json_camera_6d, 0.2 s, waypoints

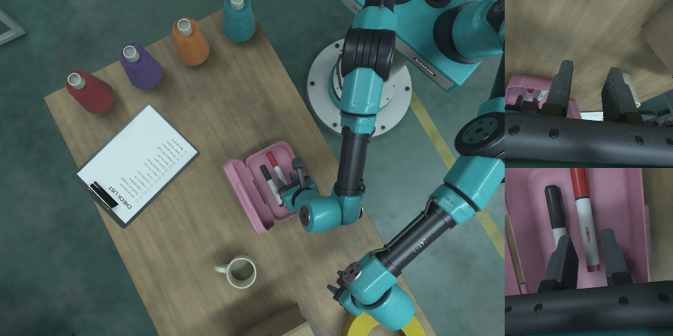R 101 42 1085, -32 -38 87, 89 -44 14, 29. L 223 296 964, -31 7 95, -64 73 -26, 35. Camera 1128, 1 -12 -99
{"right": {"position": [0.101, 0.042, 1.085], "rotation": [-0.334, -0.814, -0.475, 0.886, -0.443, 0.136], "gripper": 0.029}, "left": {"position": [0.223, 0.296, 0.964], "rotation": [0.707, 0.684, 0.179, -0.635, 0.726, -0.264], "gripper": 0.035}}

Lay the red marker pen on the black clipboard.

{"right": {"position": [0.101, 0.043, 1.094], "rotation": [-0.334, -0.814, -0.475, 0.886, -0.443, 0.136], "gripper": 0.029}, "left": {"position": [0.223, 0.296, 0.964], "rotation": [0.707, 0.684, 0.179, -0.635, 0.726, -0.264], "gripper": 0.034}}
